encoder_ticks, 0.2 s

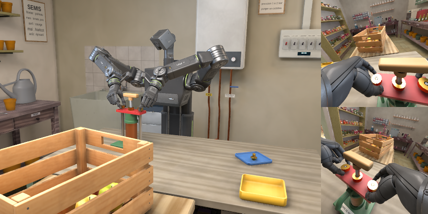R joints 127 31 -126 104 88 -29 83, 559 -19 1039, -4 49 -87, 99 11 1, 20, tips 13 16 104, 13 62 105, 6 36 61, -8 34 52, -18 33 47. L joints 130 35 -126 113 66 -52 125, 569 90 1040, 23 -43 -87, -90 -44 -1, 21, tips 12 -16 104, 13 -62 105, 5 -36 62, -8 -34 53, -18 -33 47. Torso joints 661. Base. Camera 1690 732 1302, -88 -42 -20, -43 90 1
3492,2406,617,3236,3054,1721,2988,20,13,16,104,13,62,105,6,36,61,-8,34,52,-18,33,47,3522,2449,618,3335,2801,1452,3470,21,12,-16,104,13,-62,105,5,-36,62,-8,-34,53,-18,-33,47,661,0,0,2048

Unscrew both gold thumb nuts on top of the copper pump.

3514,2351,635,3300,2825,1517,3453,20,13,16,104,13,62,105,6,36,62,-8,34,54,-17,32,49,3479,2529,639,3275,2962,1637,3049,21,12,-15,104,13,-63,105,5,-36,61,-8,-34,55,-18,-33,49,660,0,0,2048
